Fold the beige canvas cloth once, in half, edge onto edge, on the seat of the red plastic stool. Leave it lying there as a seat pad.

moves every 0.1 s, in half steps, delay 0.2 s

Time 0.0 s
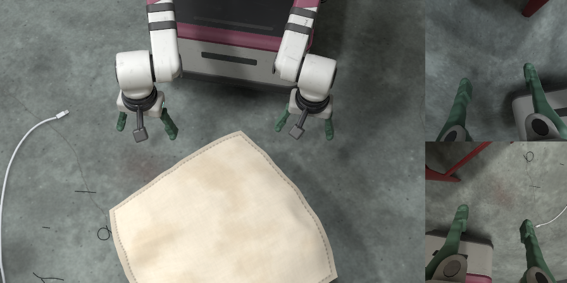C562 R463766400500600500402500520100e471682453 L550780406500600500402500520100e554699461

hold
R494492498 L499492490500506502500
R482482493500502502500 L498478472500512504496
R473470490 L497460456502520506500
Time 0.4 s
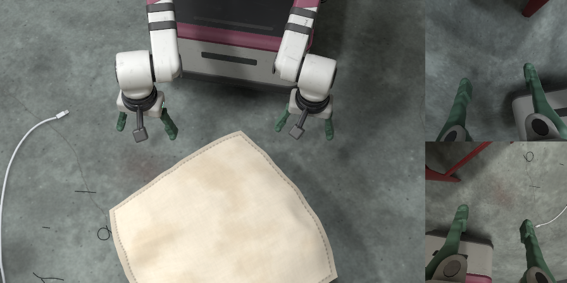C562 R463766400500600500402500520100e471682453 L549780406500600500402500520100e554699461

R465462490498504502500 L493448444502526508494
R458454492498504504500 L492438439501530510500
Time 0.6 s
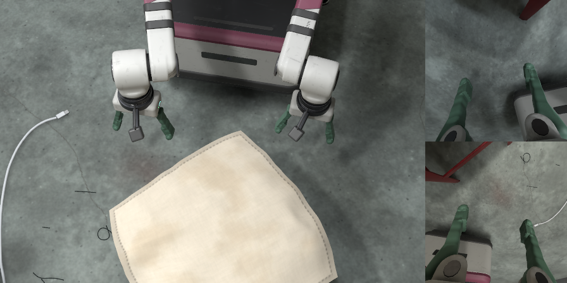C562 R461764399499600500402499521100e470683453 L549777402498600500403498526098e555699459

R456448497500504504500 L493434442503532510500
R456446501500504504500 L493430446501532510500
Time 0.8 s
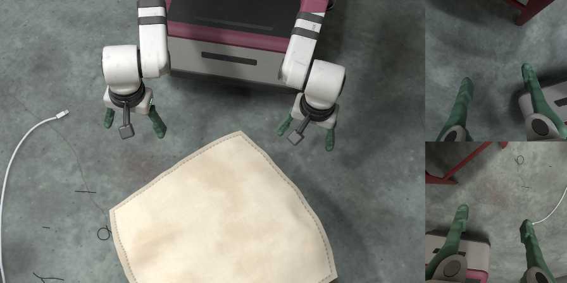C562 R456758397498600499403498523100e467685456 L548769394494600501408494539094e556696451

R456446505498504504500 L491426447501532510496
R457444511498504506500 L489424447499530510500
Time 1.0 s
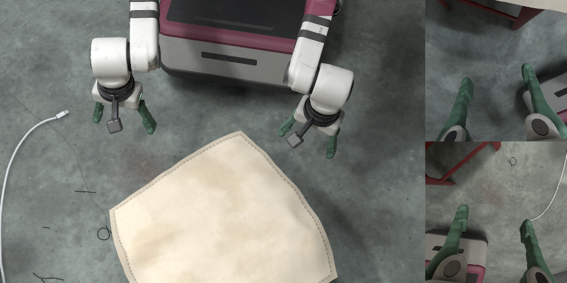C562 R452753397497600499403497524100e466686456 L548763389491600503413491548094e557694448

R459444516 L487424447499530510497
R465450518502502504500 L479430445495530512500
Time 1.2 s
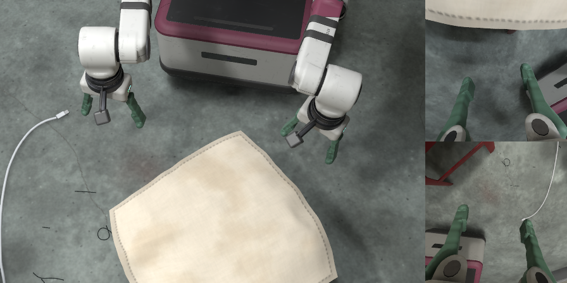C562 R446745399495600497403495526100e463688459 L546753382487599504421487560090e558689440

R471456518502502504500 L469438440489526513500
R479466517500502504500 L460454437483522515500
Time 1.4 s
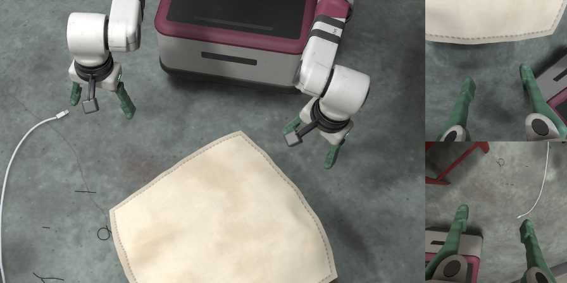C562 R443741400494600497404495526100e462689460 L545747378484599505427485567087e559687437

R485476511500502502500 L452472435479516517500
R492488506 L448488437475512517500
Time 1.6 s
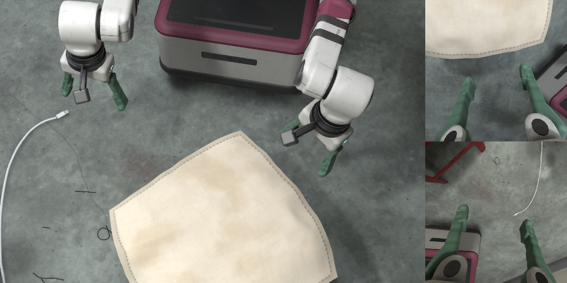C562 R440736402492600497404493527100e461690461 L541741371479598502435485574087e558682432

R496496502 L446496439471508514497
L451502447471504512500
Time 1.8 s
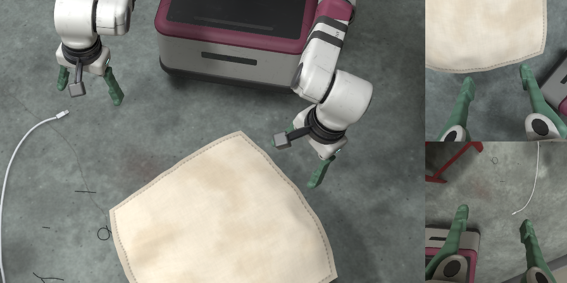C562 R438734403492600497404493527100e459690462 L534738362472596494441488580087e555676426

L463504456475502511497
L472504468482500507497
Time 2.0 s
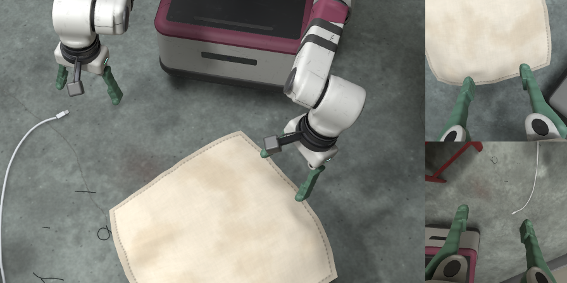C562 R438734403492600497404493527100e459690462 L530738357468594487443492582087e554674425

L481502481488500505500
L491502489492500504500
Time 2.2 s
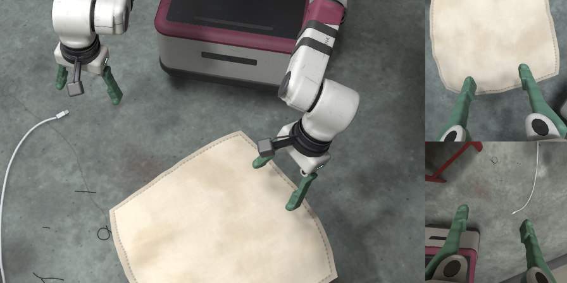C562 R438734403492600497404493527100e459690462 L526738353465591479444497583084e552672424

hold
hold
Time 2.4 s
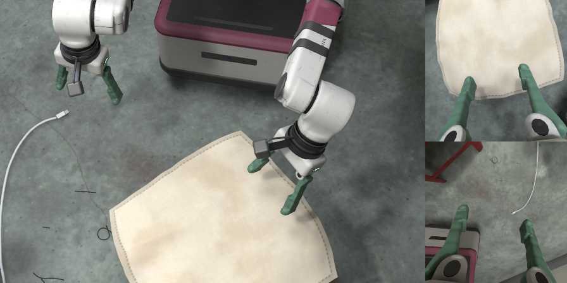C562 R438734403492600497404493527100e459690462 L524738352463590476444499583084e551670423

hold
hold
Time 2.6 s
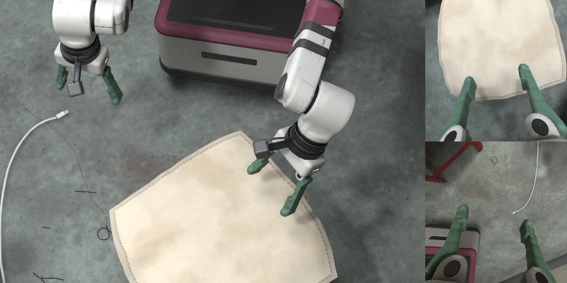C562 R438734403492600497404493527100e459690462 L524739351463589475444500583084e551670423

R500502502 L500498500
R500504502 Le502512504
R500508500 Le504522506
R500512500 Le504524506
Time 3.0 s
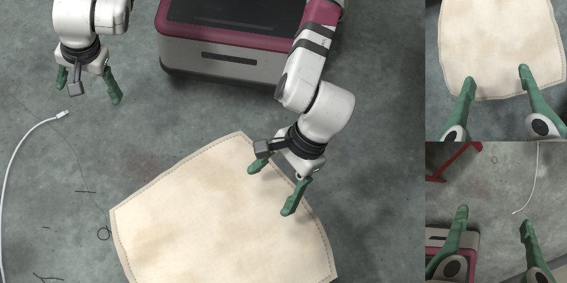C562 R438734403492600497404493527100e459690462 L524739351463589475444500583084e551671424

R500516500e500516500 Le504526506
R500520500e502520500 Le504530506
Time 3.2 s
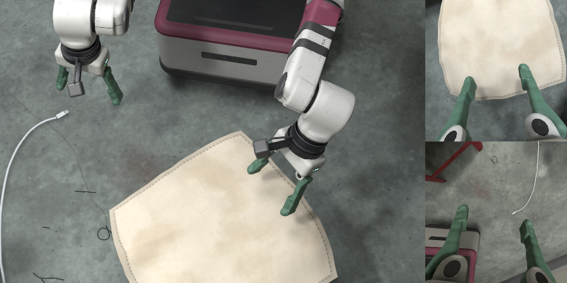C562 R438735403492600497404493527100e459692462 L524739351463589475444500583084e551673424

R500524500e502524500 Le504532506
R500526500e500526500 Le504534504
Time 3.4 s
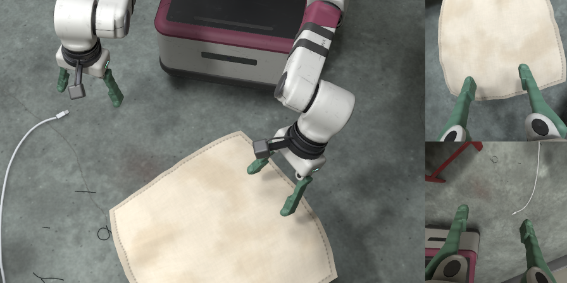C562 R438737403492600497404493527100e459695462 L524739351463589475444500583084e552678425

R500528500e500530500 Le504536504
R500532500e500532500 Le504536502
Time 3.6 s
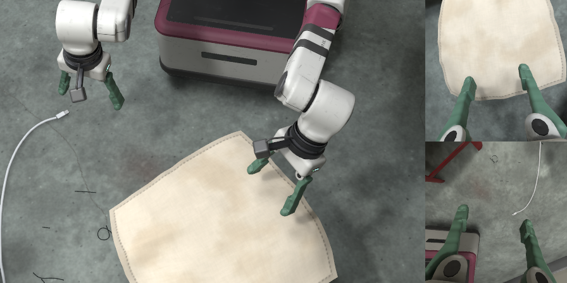C562 R438739403492600497404493527100e459696462 L524739351463589475444500583084e552679426

R500534500e500534500 Le504536502
R500536500e500538500 Le504538500
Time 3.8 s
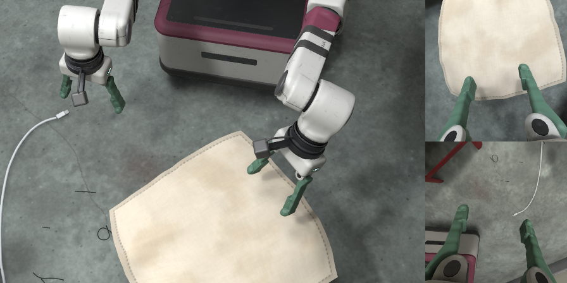C562 R438744403492600497404493527100e459701462 L524739351463589475444500583084e553685426

R500538500e500540500 L498498500e502540498
R500540500e500542500 Le502538496
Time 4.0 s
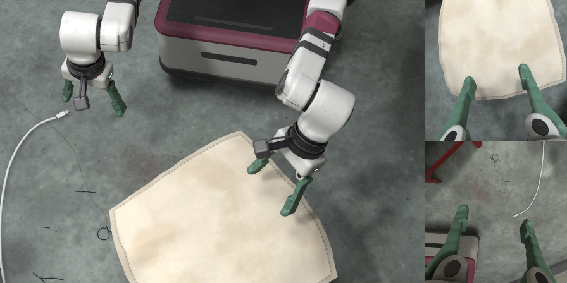C562 R438748403492600497404493527100e459705462 L524739351463589475444500583084e553690426

R500540500e500542500 Le502536496
R500542500e502542500 Le502536494
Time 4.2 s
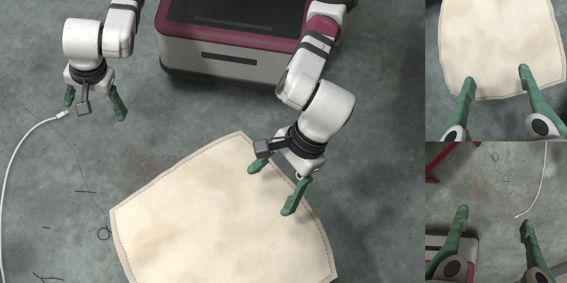C562 R438752403492600497404493527100e459710462 L524738351463589475444500583084e554694426

R500544500e502542500 Le502534494
R500546500e502542500 Le502532492
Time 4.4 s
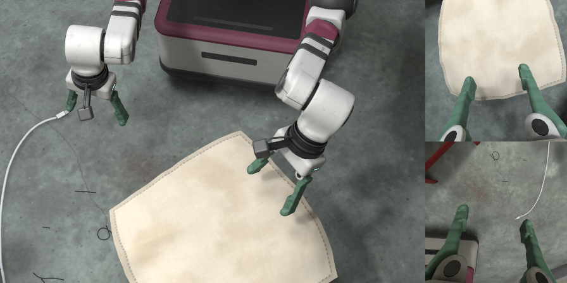C562 R438757403492600497404493527100e459714462 L524738351463589475444500583084e554698425

R500546500e502542502 Le502532492
R500544500e502542502 Le502530492
